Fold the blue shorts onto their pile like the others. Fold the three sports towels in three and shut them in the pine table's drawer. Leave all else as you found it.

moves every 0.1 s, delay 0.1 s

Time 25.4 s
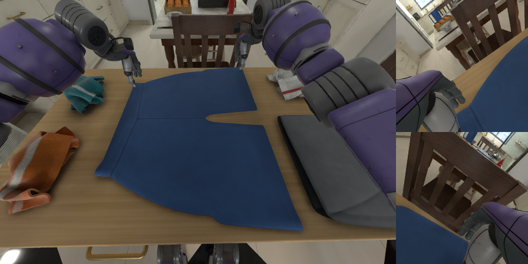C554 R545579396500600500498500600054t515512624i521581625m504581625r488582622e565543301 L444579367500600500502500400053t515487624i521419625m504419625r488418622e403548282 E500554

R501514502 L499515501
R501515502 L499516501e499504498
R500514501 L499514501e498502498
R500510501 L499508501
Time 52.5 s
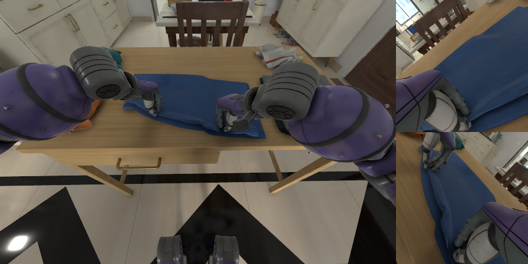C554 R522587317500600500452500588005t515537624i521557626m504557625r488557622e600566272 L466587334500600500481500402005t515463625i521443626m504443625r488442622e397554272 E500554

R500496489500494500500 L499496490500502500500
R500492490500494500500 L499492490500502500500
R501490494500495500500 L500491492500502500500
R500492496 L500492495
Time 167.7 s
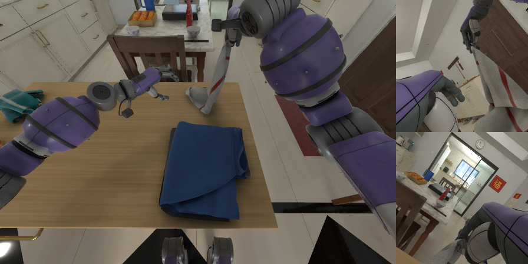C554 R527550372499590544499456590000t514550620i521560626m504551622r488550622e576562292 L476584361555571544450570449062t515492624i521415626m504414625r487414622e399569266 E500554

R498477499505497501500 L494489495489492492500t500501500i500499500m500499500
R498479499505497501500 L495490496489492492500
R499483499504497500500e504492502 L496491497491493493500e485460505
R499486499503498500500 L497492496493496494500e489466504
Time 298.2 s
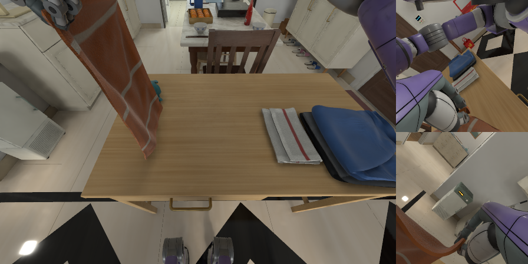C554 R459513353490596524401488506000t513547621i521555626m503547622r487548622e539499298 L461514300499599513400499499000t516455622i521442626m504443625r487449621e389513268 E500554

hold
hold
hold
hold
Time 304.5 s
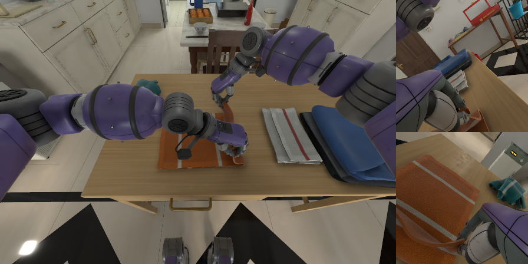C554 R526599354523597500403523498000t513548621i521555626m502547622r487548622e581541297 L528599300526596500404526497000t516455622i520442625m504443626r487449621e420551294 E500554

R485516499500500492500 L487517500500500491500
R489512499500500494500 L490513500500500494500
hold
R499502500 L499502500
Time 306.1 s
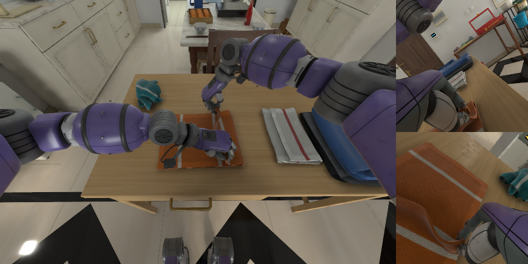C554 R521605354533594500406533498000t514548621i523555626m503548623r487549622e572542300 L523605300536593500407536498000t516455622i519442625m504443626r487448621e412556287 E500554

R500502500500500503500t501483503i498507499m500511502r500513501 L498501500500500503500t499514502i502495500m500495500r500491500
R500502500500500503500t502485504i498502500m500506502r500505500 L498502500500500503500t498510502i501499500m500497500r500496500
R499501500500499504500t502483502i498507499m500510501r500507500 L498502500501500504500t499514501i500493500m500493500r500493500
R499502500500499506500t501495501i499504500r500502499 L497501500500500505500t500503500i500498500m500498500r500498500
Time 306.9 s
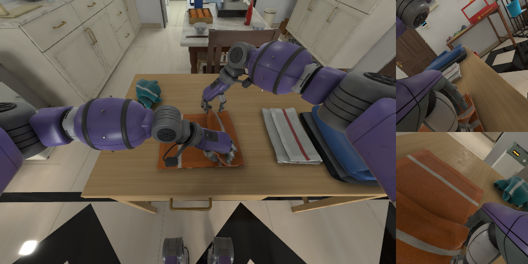C554 R519606354519598500402519497027t515527625i520570625m504568625r487566622e576546299 L521607300522597501403522498024t515473625i521434625m504434625r487434621e414554289 E500554

R496502500500500510500t500492500i499507499m500512500r500508500 L495502500500500509500t500507500i500494500m500494500r500493500
R494502499500500509500t500496500i499503499r500504500 L494501500500500509500t500501500i500499500m500499500r500499500e506488508
R490501499500500506500t500494500i499504500m500509500r500505500 L491501500500500508500t500506500i500494500m500494500r500494500e501488505
R486501499500500504500t500496500i500501500m500507500r500504500 L486501500500500506500t500501500i500499500m500499500r500499500
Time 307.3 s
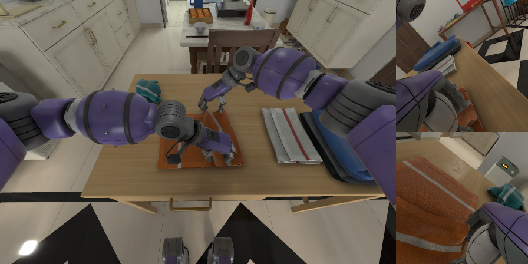C554 R517607353506600500400506497042t515521624i520579624m504578625r487573622e578549297 L518607300510600501401510498033t515477625i521429626m504429626r487429621e416551292 E500554

R479500499500500503500m501505501 L480501500500500504500t500505500i500495500m500495500r500495500
R475501498500500502500t500498500i500499501r500503500 L476501499500500503500t500501500i500499500m500499500r500499500
R472501498500500502500i500498501m500499501 L473501499500500503500t500504500i500496500m500496500r500496500
R472501499500500502500t500502500i500500501m499501500r501500500 L473501499500500503500t500501500i500499500m500499500r500499500
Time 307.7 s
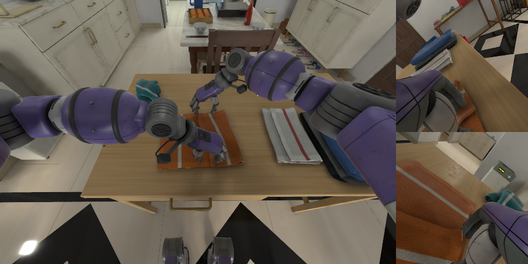C554 R508607353502600500400502497049t515518624i520580625m505584625r487577622e574550298 L509608299504600501400504497040t515481625i521425626m504425626r487425621e412548290 E500554

R473500499t501508499i500497500m499498500e484499505 L474500500500500503500t500503500i500497500m500497500r500497500
R475499498500500501500t500498500i501499500m500495500r500501500e485497505 L476498500i500499500m500499500r500499500
R476496498 L477495501i500499500m500499500r500498500
R477493498 L479493501
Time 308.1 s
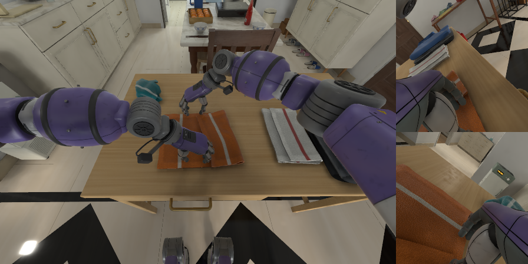C554 R497607352500600500400500497044t515520624i521578625m504580626r488577622e568551300 L499607299501600501400501497045t514483625i521423626m504423626r487422621e404545285 E500554

R481493498 L484494500499500499500
R487494499 L488495500
R494497500
R498499500 L498499501
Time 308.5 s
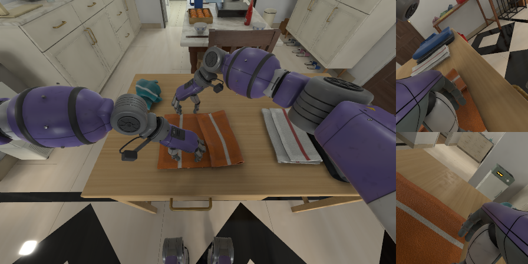C554 R490605352500600500400500497047t515516624i521578625m504578626r487578622e563550301 L492605299502600500400502497045t514484625i521423626m504423626r487422621e398543280 E500554

L500500500
hold
R499500500 L501500500
R492500499 L507500501500500502500
R484500499 L515500501500500504500
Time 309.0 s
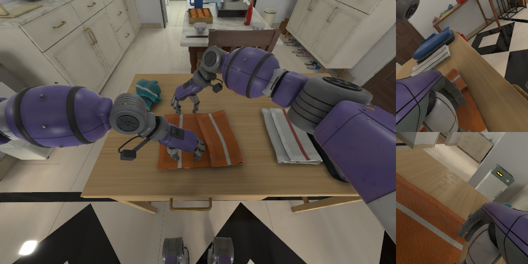C554 R490605352500600500400500497047t515516624i521578625m504578626r487578622e562549301 L493605300502600500400502497045t514484625i521423626m504423626r487422621e398543280 E500554

R476501499 L523500501500500506500
R472501499 L527499502500500507500e532496527
R471501498 L528499502500500508500
R476502498501501499500 L525500501500499509500
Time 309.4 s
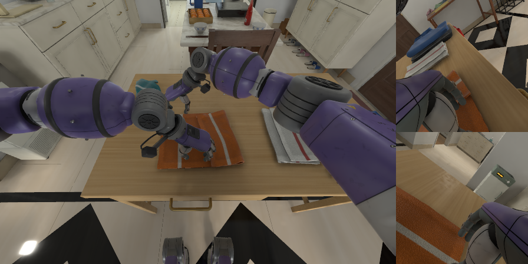C554 R480605351500600500400500497047t515516624i521578625m504578626r487578622e555550302 L502605300493600500400493498045t514484625i521423626m504423626r487422621e407542288 E500554

R480503498 L523500501500500509500
R484504499 L519501501501500508500
R488509499 L516505501500500505500
R491513499e488502499 L513509500500500503500
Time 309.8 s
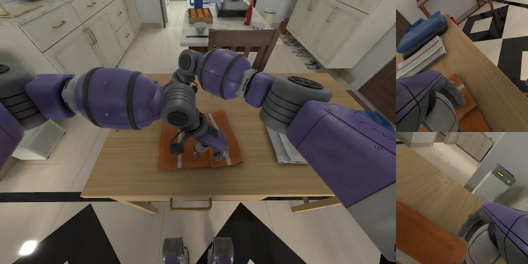C554 R472606350501600500400501498047t515516624i521578625m504578626r487578622e547550302 L510605301481598500402481497045t514484625i521423626m504423626r487422621e421541297 E500554

R495515499 L509512500
R497512500 L505512500
R500509499 L502508499
Li500499500
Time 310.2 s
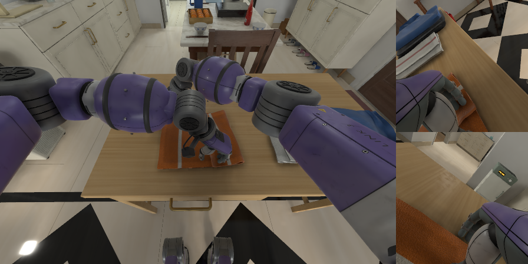C554 R470612350501600500400501498047t515516624i521578625m504578626r487578622e543552301 L513610301479598500402479497045t514484625i521424625m504423625r487422621e427543298 E500554

Lm500499500
Li500498500m500498500
Rt501500500
L497501500i500497500
L494502500
L490502500m500498500
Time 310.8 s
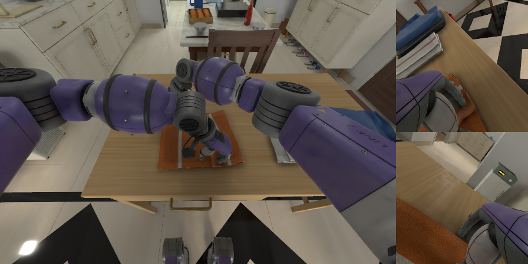C554 R470612350501600501400501498047t514516624i521578625m504578626r487578622e543552301 L513610301480598500402480497046t514484625i521423625m504423625r487422621e426544298 E500554

L487502500
L487502500
Rt502500501 L488502500m501501500
L489502501
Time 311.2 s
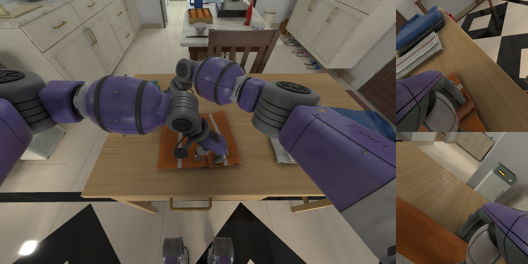C554 R470612350501600501400501498047t514516624i521578625m504578626r487578622e543552301 L509610301480598500402480497048t514484625i521421625m504421625r487422621e422544297 E500554

L490502500i500501500
L491500500m500502501
L492498500i500502500
L494494500
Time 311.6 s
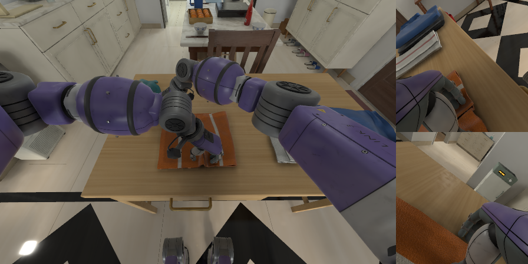C554 R470612350501600501400501498047t515516625i521578625m504578626r487578622e543552301 L506610301480598500402480497047t514484625i521421625m505421625r487422621e419543295 E500554

L495491500500500501500
Rt502500500 L497490500e499490501
L498492500
Lm499500499
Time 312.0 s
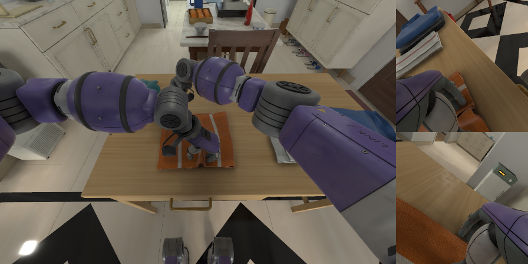C554 R470612350501600501400501498047t515516625i521578625m504578626r487578622e543552301 L504607301479598500402479497046t514484625i521423625m505423626r487422621e417541295 E500554

hold
L500500500
Lm500499500
L499500500
L494497500500500498500
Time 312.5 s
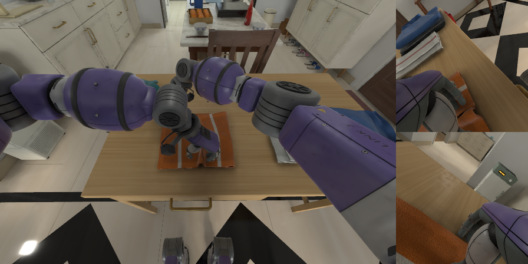C554 R470612350501600501400501498047t515516625i521578625m504578626r487578622e543552301 L503606300479598500402479497046t514484625i521423625m504423625r487422621e417540295 E500554

Rt502499499 L487494500500500496500
L479492499499500493500
L474493499499500492500
L470496499500500492500
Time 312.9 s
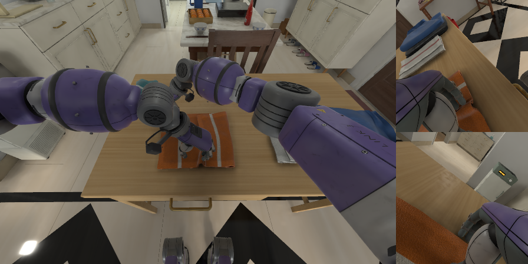C554 R470612350501600501400501498047t516516624i521578625m504578626r487578622e543552301 L498603300486599500401486497046t514484625i521423625m504422625r487422621e411539291 E500554

R500501500 L469500499500500493500
Rt501500501 L468503499500500494500
L468505499500500495500
L469506499500500494500
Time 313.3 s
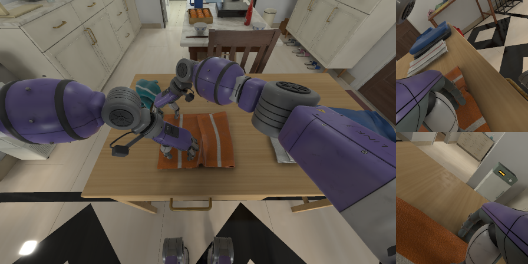C554 R470612350501600501400501498047t516516624i521578625m504578626r487578622e543552301 L485603300496600500400496497046t514484625i521423625m504422625r487422621e396540279 E500554

L472508499500500494500
Rt500500501 L478512500500500496500
L485516500499500497500e492501488
L491517500
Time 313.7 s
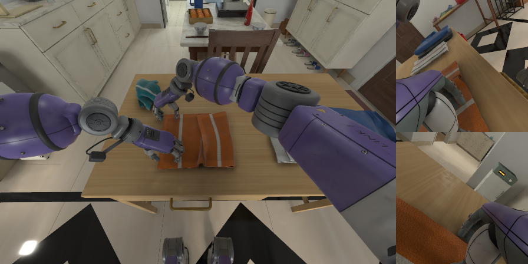C554 R470612350501600501400501498047t516516625i521578625m504578626r487578622e543552301 L475607299503600500400503497046t514484625i521423625m504422625r487422621e388541267 E500554

L495515500
Rt500500499 L497510500
L499504500
hold
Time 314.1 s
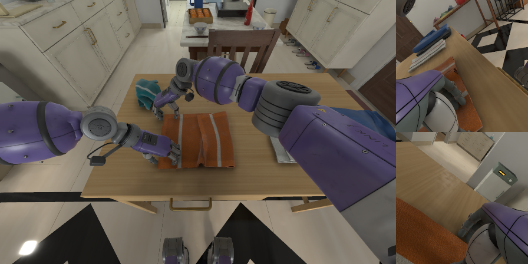C554 R470612350501600501400501498047t516516625i521578625m504578626r487578622e543552301 L473612299504600499400504497046t514484625i521423625m504422625r487422621e387542266 E500554

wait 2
R500502500t499500500 L500502500t501501499m500501500
R500503500 L500503500
R500504500 L500504500
Lt501500500i500499500
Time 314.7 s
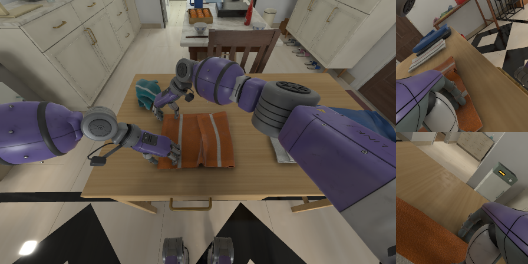C554 R470612350501600501400501498047t515515624i521578625m504578626r487578622e543552301 L473612299504600500400504497047t515485624i521423625m504422625r487422621e387542266 E500554

L500504500
Lt501500501m501500501
R501504500
Rt500501501i499500500 L499504500500500500500t501499501i500499501
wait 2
Rt500503500i500498500m500498500r500498500 Lt500498500i500502500m500502500r500502500
R500505501499500500500t500506499i500496499m500498499r500494500 Lt500491499i500506499m500503499r500507500
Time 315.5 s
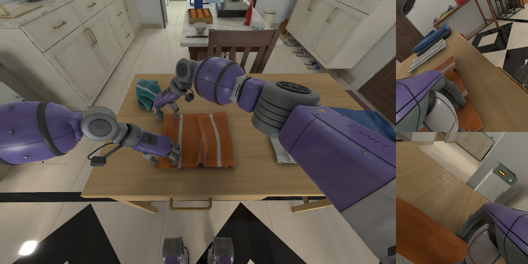C554 R470612350501600501400501498047t515516625i520578625m504578626r487578622e543552301 L473612300504600500400504497046t515484625i521422626m505423626r487422621e387542266 E500554

R500505501499500499500t500502500i501498500m500498500r500498500 Lt501481497i500511498m500506499
R500504500t500508499i500496500m500498500r500495500 Lt502467491i499519496m500510498r500506500
Rt501525494i500488498m500493498 Lt504461484i499523493m500513496r500504500
Rt504540486i499479495m500488497r500496500 Lt503474489i499518495m500512497r500506500
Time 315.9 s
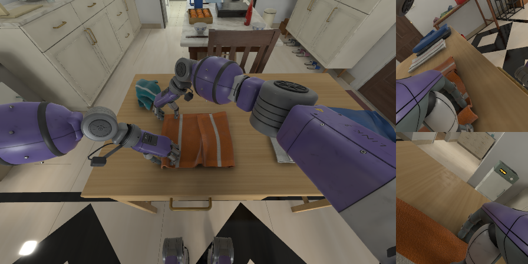C554 R470612350503600500400503498043t515517624i521575625m504576625r487574622e542551301 L474612299504600500400504497022t516467622i521432624m505428624r487428621e387542266 E500554

Rt505541483i499476493m500486496r500496500 L499503500t501492498i500510498m500507500r500507500
Rt503525488i500483494m500488497r500494500 L499503500t500499501i500506500m500502502r500506500
R500502500t501513495i500487496m500493499r500493500 L500504500500500500500t499502502i500505500r500505500
R499503500t501509497i500489497m500496500r500493500 Lt499504502i500503500r500505500
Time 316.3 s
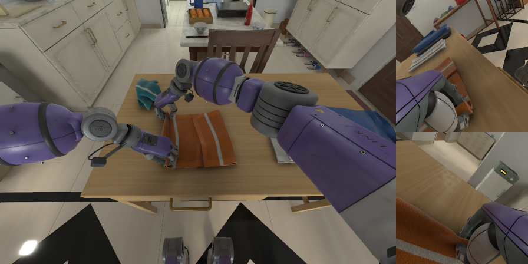C554 R470613350503600500400503498001t517546617i520562623m504562622r487569622e543552301 L473612299505600500400505497003t517457619i521438624m505438623r487436621e387542266 E500554

R499504500500500499500t500504500i500491499m500498501r500494500 L499505500500500499500t499504502
Rt499502501i500492499 Lt499504502i500500501m500499502r500501500
Rt499504500i500492498m500497500r500497500 L498504500t499508503i501497502m499498502r500497500
Ri500492498r500497500 L498504500499500500500t500501501i500499501r500501500
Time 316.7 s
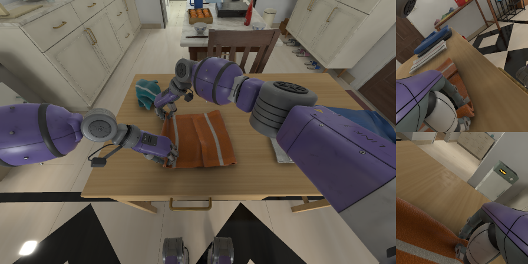C554 R470613350503600500400503498001t518545619i521561624m504561624r487561622e542552301 L474613300506600500400506497007t516462622i520440624m505439623r487440621e387543265 E500554

R500505500500499499500t500507498i500491497m500496499 Lt501490497i500504499m500501500
Rt500513495i499487496m500494498r500498500 Lt502480493i500510497m500504499r500504500
R500505500500500498500t501518492i499484494m500493498 L499505500500500499500t503474489i500514495m500507498
Rt502525486i499479491m501491496r500499500 L498505500t504469482i499520491m500509496
